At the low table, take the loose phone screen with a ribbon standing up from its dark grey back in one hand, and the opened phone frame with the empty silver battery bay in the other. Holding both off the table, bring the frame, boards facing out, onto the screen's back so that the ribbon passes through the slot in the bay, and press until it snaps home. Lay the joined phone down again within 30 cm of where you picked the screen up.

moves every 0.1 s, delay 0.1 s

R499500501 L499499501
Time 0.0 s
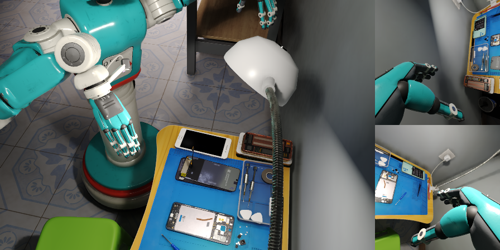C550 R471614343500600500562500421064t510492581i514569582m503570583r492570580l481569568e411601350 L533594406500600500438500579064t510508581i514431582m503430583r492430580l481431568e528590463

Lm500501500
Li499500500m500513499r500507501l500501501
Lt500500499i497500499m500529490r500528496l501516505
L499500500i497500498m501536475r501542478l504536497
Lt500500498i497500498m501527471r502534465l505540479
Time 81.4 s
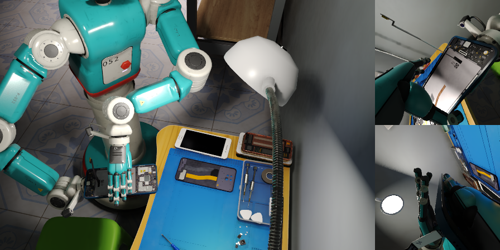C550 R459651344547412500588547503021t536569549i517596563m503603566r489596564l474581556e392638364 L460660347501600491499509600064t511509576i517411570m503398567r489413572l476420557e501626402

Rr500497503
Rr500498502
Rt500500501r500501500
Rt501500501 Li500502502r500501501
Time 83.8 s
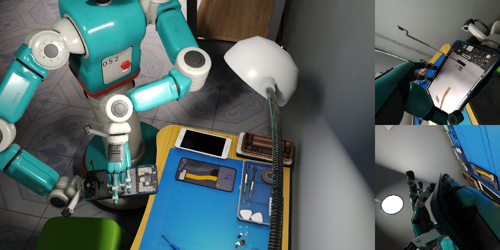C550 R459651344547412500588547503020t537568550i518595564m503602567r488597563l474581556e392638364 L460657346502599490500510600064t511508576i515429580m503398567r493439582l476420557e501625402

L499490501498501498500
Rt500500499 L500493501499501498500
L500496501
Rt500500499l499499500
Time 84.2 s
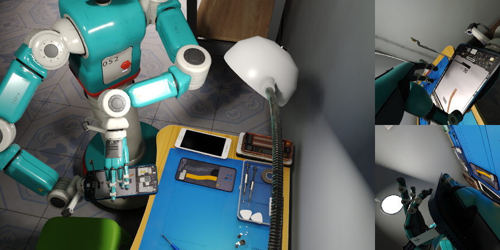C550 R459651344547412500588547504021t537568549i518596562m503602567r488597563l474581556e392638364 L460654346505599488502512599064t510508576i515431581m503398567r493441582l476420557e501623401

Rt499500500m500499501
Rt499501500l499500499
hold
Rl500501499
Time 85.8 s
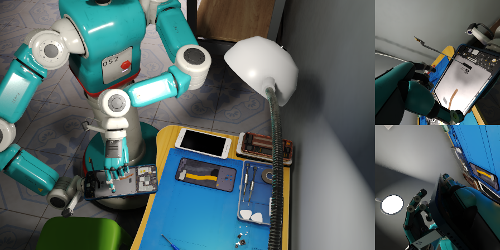C550 R459651344547412500588547504021t537568549i518596562m503601568r488597563l473582556e392638364 L460654346505599488502512599047t510508580i510430580m504472550r493474544l486475541e501623401

Rl500498502
L501501501500499500500t500495497i500508495l500499499
Rm500501500l500499501 L502504501501496501500t500489493i500511494
Rm500500501l500501499 L502506501503494502500t501483499i501513501m500500499r500500499l500500499
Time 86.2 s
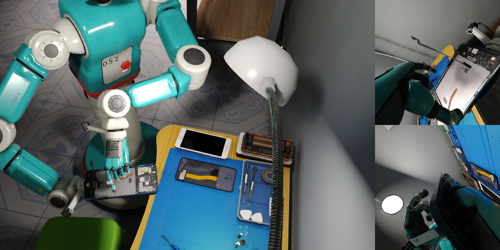C550 R459651344547412500588547504021t537569549i518596562m503602567r488597563l473580557e392638364 L460655346505599489499511599038t510502577i510438576m504471549r493474544l486474540e501623401

Rm500500501 L503507501503494503500t500500499i500499499m501500500r500499500
Rl500501499 L503507500502494503500t500498497i500501497m500500501r500500501
L503507500502494502500t500487497i501515494m500500499r500500499l500500499
Rm500498502 L502506501502496501500t500503498i500501497m499500500r500501500l501500500
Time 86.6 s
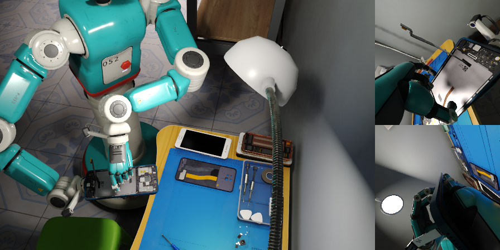C550 R459651344547412500588547504021t536569549i518596562m503602567r488597563l473582555e392638364 L461658346502600494490507599026t510494574i510445574m504471549r493473544l486474539e500625401

Rl501499500 L501505501501498501500t500498498i500501499r500500499
L501504501t499506498i499492500m500500501r500500501
Rt500500499m500500499l500499501 L500503501
L500502501
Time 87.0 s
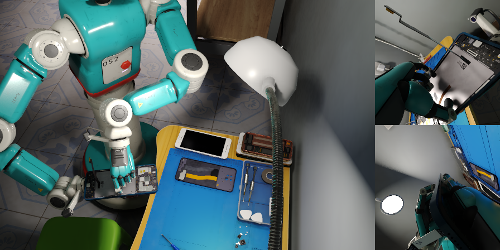C550 R459651344547412500588547503020t536569549i518596562m503601567r488597563l474582555e392638364 L462660345501600495488505599028t510495573i510443573m504471549r493474544l486474539e500626401

hold
Lt500502499
Rm499499501
Rm500499502
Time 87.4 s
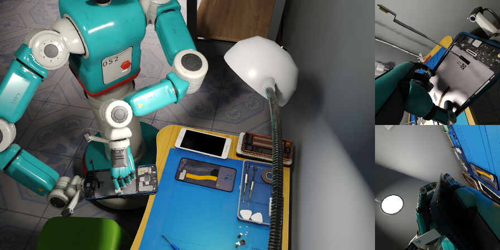C550 R459652344547412500588547503021t536569548i518596562m503602566r488597563l474582555e392638364 L462661345501600495488505599030t509496572i510442573m504471549r493474544l486474539e499627401

Rt501500501m500499501
Rl500498502
Rm500499501 L500500502t501501500i501499499
L500501501
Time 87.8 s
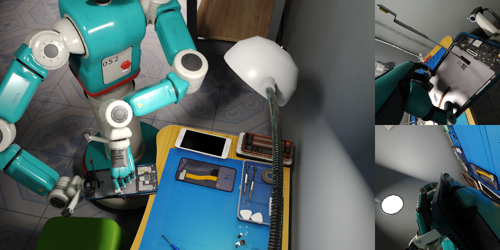C550 R459652344547412500588547503021t537568549i518596562m503601566r488597563l474581556e392638364 L462661345501600495488506599030t510497572i510442573m504471549r493474544l486474539e499627401

L500501501500501500500
Rl500498502 L500501501500502500500t501500500
L500501500500502500500
Rt499500500 L500501500500502500500
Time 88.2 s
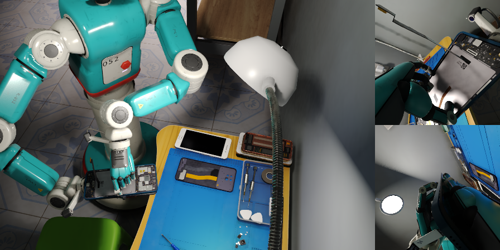C550 R459652344547412500588547503021t537568549i518596562m503602566r489597562l474582555e393638364 L462661345501600495490505599031t510497572i510442572m504471549r493474544l486474539e499627401

Rl500499502 Li499499501
Rm499499502l500498503
Rt499500500
Rt501500500r500499501l500497504 Li500499501
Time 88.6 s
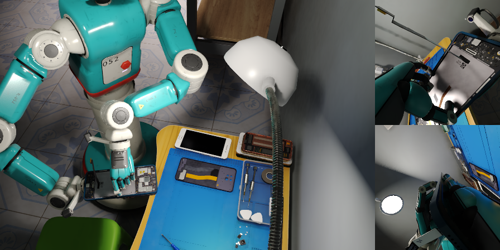C550 R459652344547412500588547503021t536569549i518596562m503602566r489598562l474582555e393638364 L461661345501600495491505599031t511497572i510442573m504471549r493474544l486474539e499627402

hold
Rt501500501m499499501 L501501501500501500500
Rr500498502l500496504 L502501501500503500500
Rt500500501 L502501501499503500500
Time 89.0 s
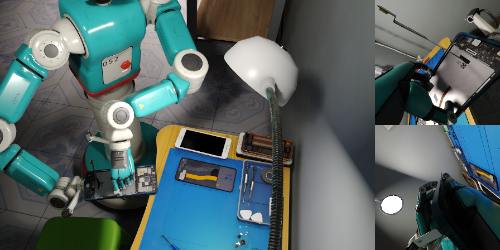C550 R459652344547412500588547503021t537568549i518596562m503602566r489597563l474582556e393638364 L462661345501600495493505600031t511497572i510442573m504471549r493474544l486474539e500627402

Rt498500500m500498502l500496504 L501501501499502499500t500500501
Rt500500501l500497502
Rt498501500m500498502 L500501501500501500500t498499501i500499500
Rt499501500
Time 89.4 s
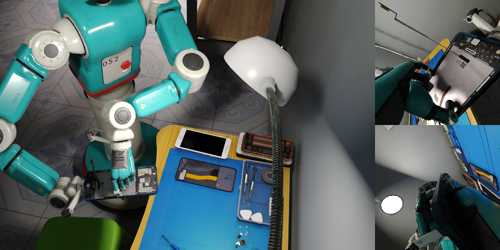C550 R459652344547412501588547503021t537568549i518596562m503602567r489596563l474581556e393638364 L462661345501600495496505600030t511496572i510441573m504471549r493474544l486474539e500626402

Rm500498503l499499502 Lt498500500
Rt499500500r499498502l499499501
Rt501500500l500498503
Rt501500500m500496504l500496504 L501501502t499503501i501496502
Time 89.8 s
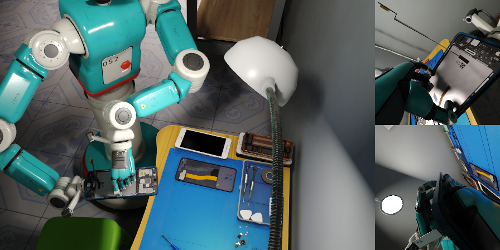C550 R459652344547412500588547503020t535569549i518596562m503602567r489596563l473582555e393638364 L462661345501600495496505600030t510496572i510441573m504471549r493474544l486474539e500626402

Rm500496505r499498503 L500498503t500509505i501491505
Rm500496504 L500495503t499511505i501489505
Rt501499500m500498502 L499494504t499512504i501489503
Rm500497503 L499495504500501500500t500511501
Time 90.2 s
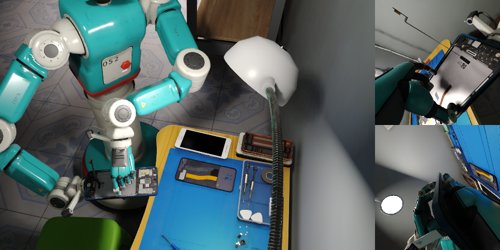C550 R459652344547412500588547503020t537569549i518596562m503600568r488596565l473580557e393638364 L462659346501600495496505600035t509499578i511438579m504471549r493474544l486474539e501626402

Rt500499500m500499501r500498502 L499497504500502501500t500511499i501489499
Rt500501500m500499500r500498502 L499497505t500508499i500492499
Rt499501500 L498497505500501501500t501490500i500510500m500500499r500500499l500500499
Rm500501499r500499501l501498502 L498497505501502501500t502474497i501527495m500500498r500500498l500500498
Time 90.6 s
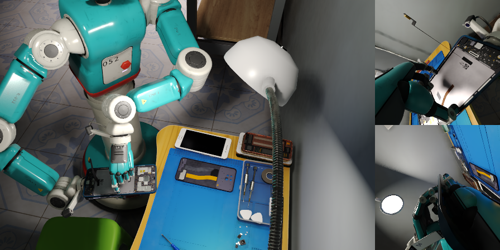C550 R459651344547412500588547503020t537568549i518596562m503599569r488594566l473579558e392638364 L461658347500600495498505600036t510500579i511437580m504471549r493474544l486474539e502625402

L499496505t504460488i504540484
L499496505t503468487i503530485m500500498r500500498
Rt501500500r501500500l501500500 L499497504500501500500t499521498i498477498m500500501r500500501l500500501
Rr501501499 Lt498531503i497467505
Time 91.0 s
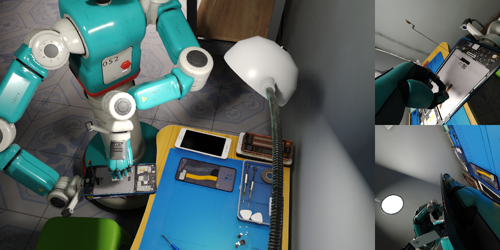C550 R459651344547412500588547503020t537569549i518596562m503601568r488594566l474579559e392638364 L460657348499600496500504600000t512474575i513465573m504471547r494474542l486474538e502625402

Rl500501500 Lm500500502
Rt501499500r500501499l500501500 Lt499515500l500500501
Rt500500501l500501499 Lr500500501
Rl499502498
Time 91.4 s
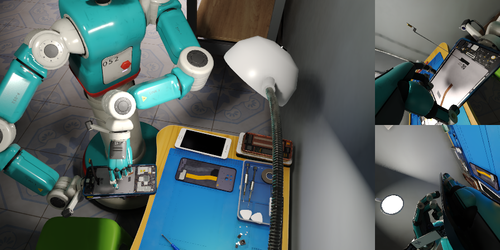C550 R459651344547412500588547503021t537568549i518596562m503601567r489596564l474580558e392638364 L460657348499600496500504600040t510503577i510434578m504471549r494474543l486475539e502625402

Rl499501499
Rt499500500
Rl500501499
Li503507504m500505504r500504505
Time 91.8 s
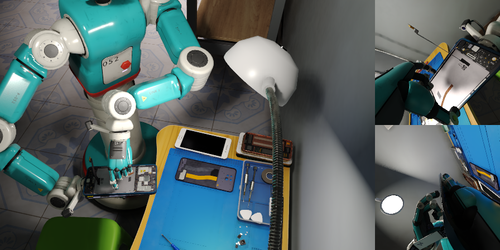C550 R459651344547412500588547503021t536568549i518596562m503601567r489596564l474582556e392638364 L460657348499600496500504600041t510504577i510434578m504471549r494474544l486475539e502625402

Rt501500500r500501499l500501499 Li505495501r500500509
Rt502500500 Li505484496m500504505r499495513
Rt500501500r500499500 Li503481493m500502506r499492514
Rr500499501 Li502485494m500502507r499490513
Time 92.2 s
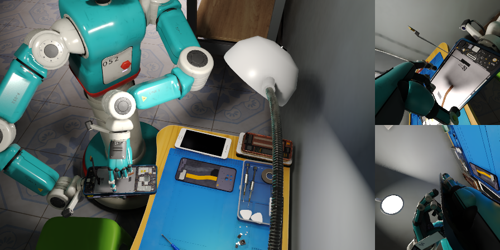C550 R459651344547412500588547503021t538568549i518596562m503602567r489597563l474583555e392638364 L460657348499600496500504600045t510504577i515422576m504477555r493471558l486474539e502625402

Rt500500499r500500499 Li501491495r500487511
Rt501500500r500499501 Li501494496r500485510
Rt500500501 Lr499483508
Rt499500500 Lr499481505
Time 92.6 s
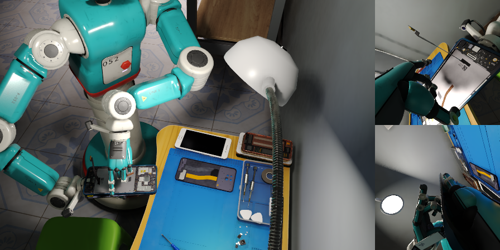C550 R459651344547412500588547503021t538568549i518596562m503602567r489596563l474583555e392638364 L460657348499600496500504600048t510504577i516413572m504478560r492454572l486474539e502625402

Lr499480502
Rt498501500m501499501 Li500499499r499484501
Rt496502500 Lr499488501
Rt499500500r500499502 Lr499492501
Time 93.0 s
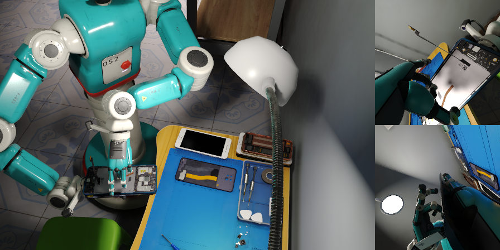C550 R459651344547412500588547503020t536569549i518596562m503601567r489596563l474582555e392638364 L460657348499600496500504600048t510504577i516413572m504478560r491433575l486474539e502625402

Rt501500500m499500500r500499501 Lr499492501
Rt501500500 Lr500493500
Rt501500500 Lr500493499
Lr500492498
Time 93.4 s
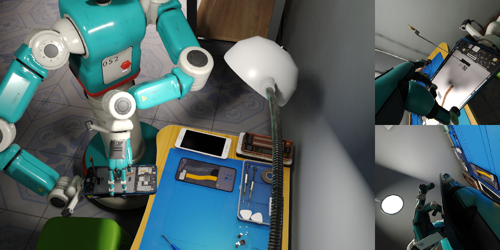C550 R459651344547412500588547503020t537569549i518596562m502602567r488596563l474582555e392638364 L460657348499600496500504600048t510504577i516413572m504478560r491423575l486474539e502625402

Rt501500500 Lr499493498
Rm501500500r500499502 Lr499494498
Lr499494498
hold
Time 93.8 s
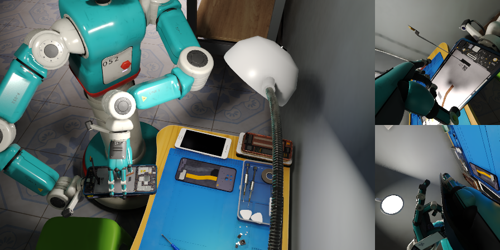C550 R459651344547412500588547503021t537569549i518596562m503602567r488596564l474582555e392638364 L460657348499600496500504600048t510504577i516413572m504478560r489414572l486474539e502625402

Lr500498499
Rt499500500 L500500501i500498498
Rr499498502 L498502503499501500500
L497505504498502500500
Rt499500500 L497506504
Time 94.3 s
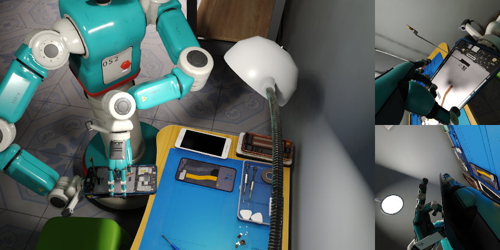C550 R459651344547412500588547503021t536569549i518596562m503602567r488596564l474582555e392638364 L460657349499600495501505600049t510504577i516413572m504478560r489412572l486474539e503626403

Rt501500501r500499500 L498506503499501499500
L498505502
L499504501
Rt499500500r500500501 L501503499
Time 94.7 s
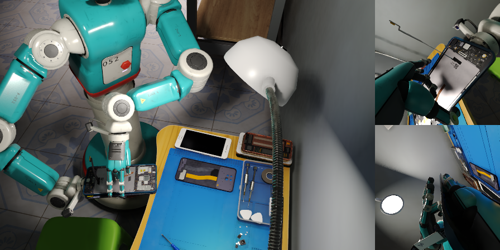C550 R459651344547412500588547503021t537568549i518596562m503602567r488596563l474582555e392638364 L459660349500600494503506600049t510504577i516412572m504478560r489412572l486474539e502627403

Rt499500500r500501500 L502501498
Rr501499501 L501500498
Rr501498503 L501499499
L501499500
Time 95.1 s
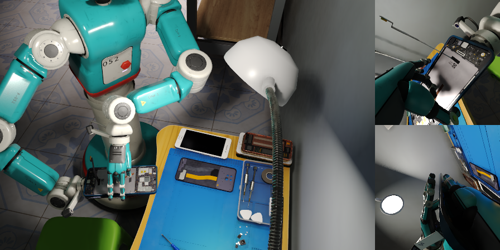C550 R459651344547412500588547503021t536568549i518596562m503602567r488596563l474583555e392638364 L459661348500600494503506600049t510504577i516412571m504478560r489412572l486474539e502627403

Rt501500500
Rr500497503
Rr500496504
Rt500501499r500497503 Li499505504r501506504
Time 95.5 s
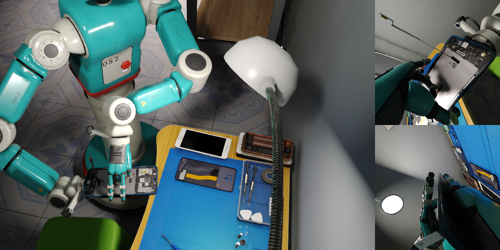C550 R459651344547412500588547503021t537568549i518596562m503602567r489595565l474582555e392638364 L460661348500600494502506600049t510504577i516412571m504478560r489412572l486474539e502627403

Rr500499500 Li499507505r502509506
Li499508506r502509505
Rr500500499 Li499509505r501509505
Rr500499501 Li499509505r501509503
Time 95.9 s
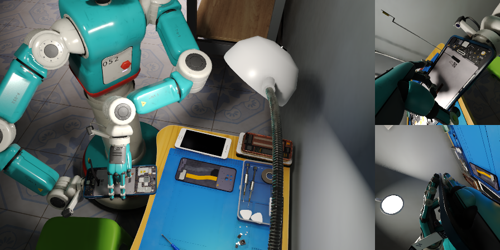C550 R459651344547412500588547504020t537569548i518596562m503602567r488595565l474582555e392638364 L460661348500600494502506600046t510504577i515419576m504478560r491421577l486474539e502627403

Rt500500501r500499501 Li499509504r500510504
Rr500500501 Li499509504r500510503
Rt501499501 Li499509504r501510503
Rt499500501r501499501 Li499510503r501510503
